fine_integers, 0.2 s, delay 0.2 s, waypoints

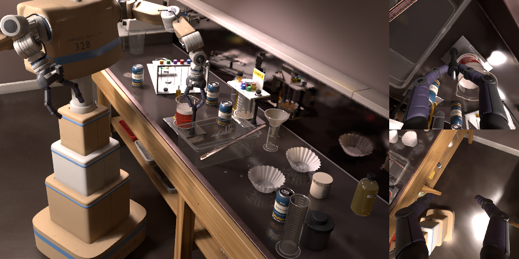R 415 -420 371, 54 17 -82, 3 -98 -18, 84, tips 0 -51 146, 0 50 146. L 511 210 170, 0 0 -100, -95 -31 0, 17, tips 0 15 146, 0 -18 146. Base. Camera 1450 -1268 1059, -46 73 -50, 82 56 7
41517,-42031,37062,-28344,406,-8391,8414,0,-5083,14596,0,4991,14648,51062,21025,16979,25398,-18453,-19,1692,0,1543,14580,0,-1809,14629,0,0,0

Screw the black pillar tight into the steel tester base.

41521,-42018,37063,-28386,383,-8413,8441,0,-5076,14599,0,5014,14648,50974,21326,16982,25281,-18573,-13,383,0,1715,14574,0,-1910,14623,-34,23,-7
